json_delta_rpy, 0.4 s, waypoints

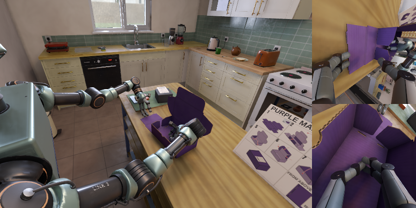R 647 22 872, 6 67 -74, 84 37 40, 0, tips 0 -5 144, 12 2 146, -12 3 144. L 640 263 895, 0 -78 -62, 0 -62 78, 66, tips 0 42 146, 12 -40 146, -12 -42 146. Base. Camera 193 -442 1473, 50 69 -52, 82 -58 3

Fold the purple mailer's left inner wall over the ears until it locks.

{"right": {"position": {"x": -1.3, "y": 0.1, "z": -11.8}, "rotation": {"roll": -0.3, "pitch": 1.2, "yaw": 0.0}, "thumb": {"thumb_x": 0.0, "thumb_y": 0.8, "thumb_z": 0.0}, "index": {"index_x": 0.0, "index_y": -0.5, "index_z": -0.5}, "middle": {"middle_x": 0.0, "middle_y": -1.2, "middle_z": 1.8}}, "left": {"position": {"x": 1.9, "y": -8.8, "z": 20.4}, "rotation": {"roll": -6.7, "pitch": 0.3, "yaw": -0.4}, "grip": 0.44, "thumb": {"thumb_x": 0.0, "thumb_y": -0.1, "thumb_z": 0.1}, "index": {"index_x": 0.0, "index_y": -0.3, "index_z": 0.0}, "middle": {"middle_x": 0.0, "middle_y": 2.4, "middle_z": 0.5}}, "base": {"forward": 0.0, "left": -0.1, "turn_left": 0.0}}
